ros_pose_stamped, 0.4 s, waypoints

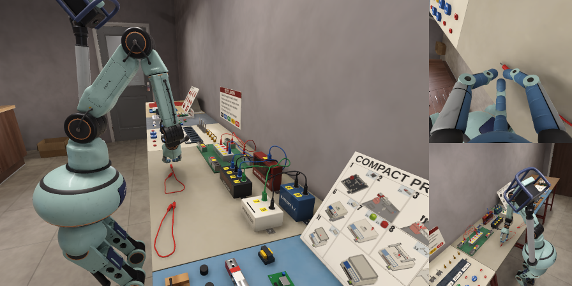R 299 105 59, -2 68 -73, 1 -73 -68, 11, tips 0 -14 147, 11 8 148, -11 7 148. Base. Camera 236 -956 499, 25 91 -33, 96 -27 -1
pose: {position: {x: 0.2987, y: 0.1046, z: 0.0585}, orientation: {x: -0.930, y: -0.009, z: 0.006, w: 0.367}}
gripper: {position: 0.0110}
thumb: {thumb_x: 0.0000, thumb_y: -0.0141, thumb_z: 0.1470}
index: {index_x: 0.0109, index_y: 0.0075, index_z: 0.1478}
middle: {middle_x: -0.0108, middle_y: 0.0075, middle_z: 0.1479}
base: {forward: 0.0000, left: 0.0000, turn_left: 0.000}

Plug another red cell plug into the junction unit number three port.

pose: {position: {x: 0.3007, y: 0.0749, z: 0.0572}, orientation: {x: -0.930, y: -0.018, z: 0.009, w: 0.367}}
gripper: {position: 0.0316}
thumb: {thumb_x: 0.0000, thumb_y: -0.0240, thumb_z: 0.1470}
index: {index_x: 0.0208, index_y: 0.0115, index_z: 0.1468}
middle: {middle_x: -0.0208, middle_y: 0.0115, middle_z: 0.1469}
base: {forward: -0.0001, left: -0.0001, turn_left: 0.000}
